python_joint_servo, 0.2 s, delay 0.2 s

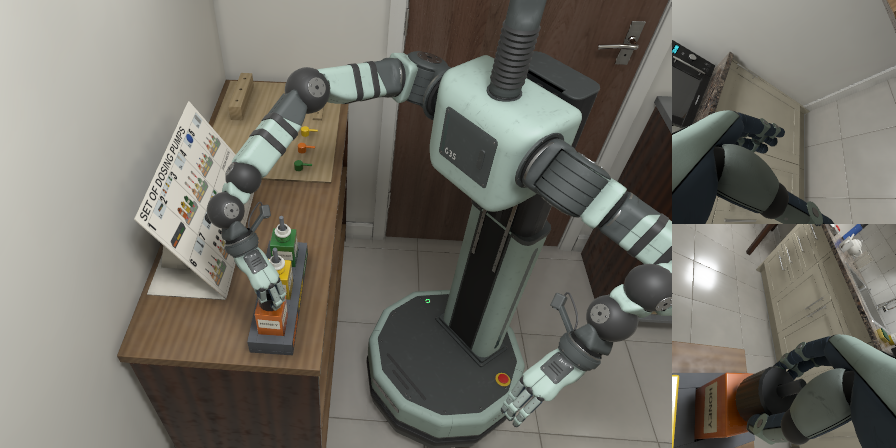R joints 106 8 36 55 -1 -56 -91, 592 -39 156, 0 0 -100, -10 100 0, 43, tips 13 10 105, 20 66 106, 5 66 105, -8 34 56. L joints 128 113 77 133 80 8 -73, 341 419 192, 1 1 -100, -100 5 -1, 81, tips 13 10 103, 18 -89 104, 3 -89 105, -11 -90 102. Torso joints 777. Base. Camera 849 584 1067, -38 -57 -73, -83 56 0
right.servo_j([1.854, 0.145, 0.623, 0.959, -0.025, -0.979, -1.583])
right.gripper.move(0.043)
right.move_thumb(0.013, 0.010, 0.105)
right.move_index(0.020, 0.066, 0.106)
right.move_middle(0.005, 0.066, 0.105)
right.move_ring(-0.008, 0.034, 0.056)
left.servo_j([2.233, 1.966, 1.337, 2.319, 1.396, 0.133, -1.279])
left.gripper.move(0.081)
left.move_thumb(0.013, 0.010, 0.103)
left.move_index(0.018, -0.089, 0.104)
left.move_middle(0.003, -0.089, 0.105)
left.move_ring(-0.011, -0.090, 0.102)
torso.move(0.777)
base.move(0.000, 0.000, 0.000)

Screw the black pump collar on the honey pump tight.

right.servo_j([1.955, 0.261, 0.705, 1.289, 0.153, -0.517, -1.330])
right.gripper.move(0.024)
right.move_thumb(0.015, 0.034, 0.100)
right.move_index(0.019, 0.054, 0.103)
right.move_middle(0.005, 0.052, 0.102)
right.move_ring(-0.008, 0.034, 0.052)
left.servo_j([2.232, 1.968, 1.334, 2.318, 1.393, 0.135, -1.282])
